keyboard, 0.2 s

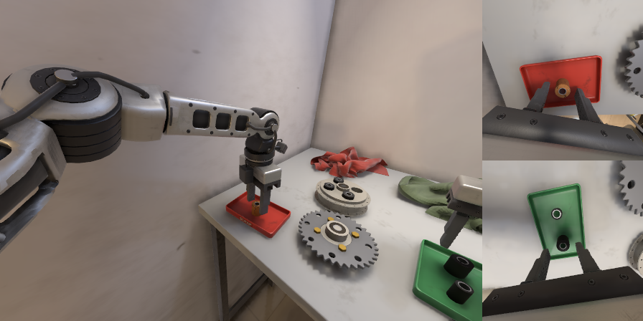R 402 272 214, 0 100 0, -72 0 69, 50. L 42 296 374, 0 100 0, 48 0 -88, 49. Base. Camera 335, 0 42 91, 100 0 0

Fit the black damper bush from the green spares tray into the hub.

R> f16 L> r15
